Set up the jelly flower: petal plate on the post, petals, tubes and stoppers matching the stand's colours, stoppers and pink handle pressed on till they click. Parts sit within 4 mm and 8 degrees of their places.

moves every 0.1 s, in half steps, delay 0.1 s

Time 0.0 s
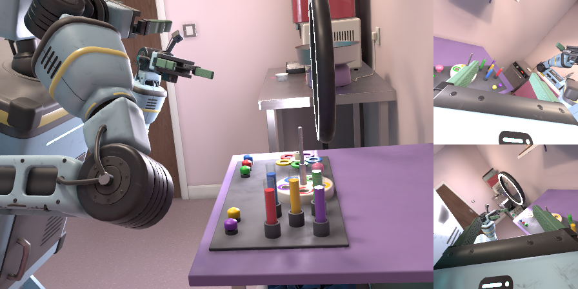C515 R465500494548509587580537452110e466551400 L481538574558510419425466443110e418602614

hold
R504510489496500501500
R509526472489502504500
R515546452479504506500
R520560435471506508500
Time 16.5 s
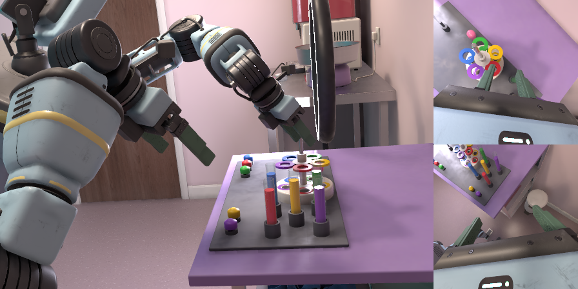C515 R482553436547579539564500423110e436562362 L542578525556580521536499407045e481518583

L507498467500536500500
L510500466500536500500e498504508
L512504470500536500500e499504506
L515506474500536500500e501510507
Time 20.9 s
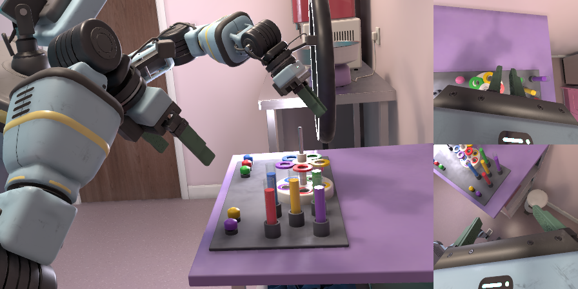C515 R482553436547579539564500423110e436562362 L553564529556580478463500407017e472522600

L492500477
L484514459500506500521
L478540444500508500500
L478556444500508500505
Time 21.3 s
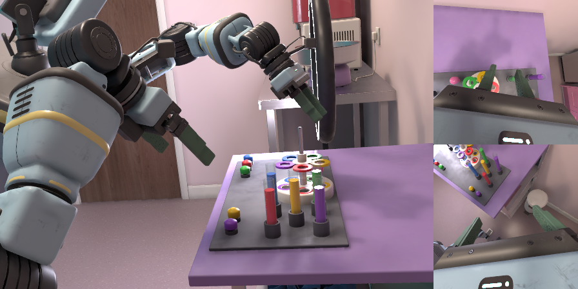C515 R482553436547579539564500423110e436562362 L550568521555580476460500409045e475522597

L482560451500508500500
L486552464500506500500e514508483
L491538479500504500500
L496520491
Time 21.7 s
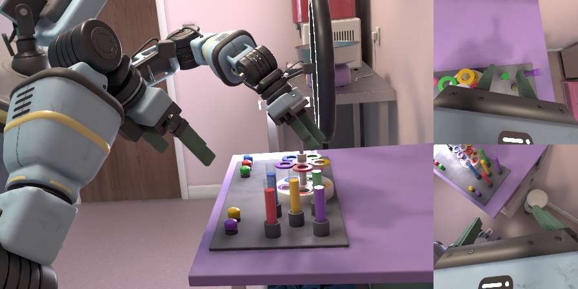C515 R482553436547579539564500423110e437562362 L547579513554580473455500411046e478524594

L499510497
hold
hold
hold
hold
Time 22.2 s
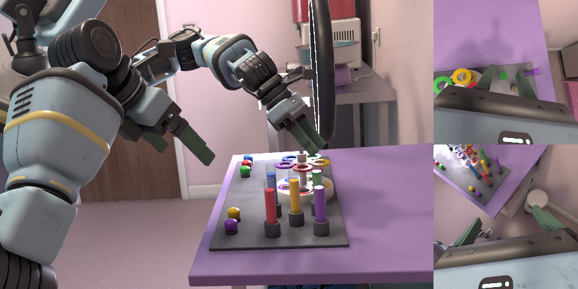C515 R482553436547579539564500423110e437562362 L547580513553580473455500411046e478525593

hold
L498516499500502500495
L497532498500502500489
L497538498
L498536499500500500487
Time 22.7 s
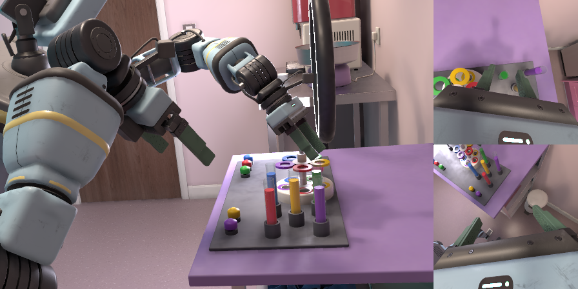C515 R482553436547579539564500423110e437562362 L546584513553580473454500411046e479527594

L498528499
L498520499
hold
hold
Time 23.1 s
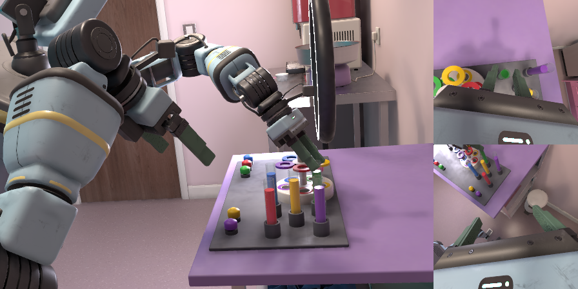C515 R482553436547579539564500423110e437562362 L546590512553580473454500411033e480529593

L500500500
L500500500500500500484
hold
hold
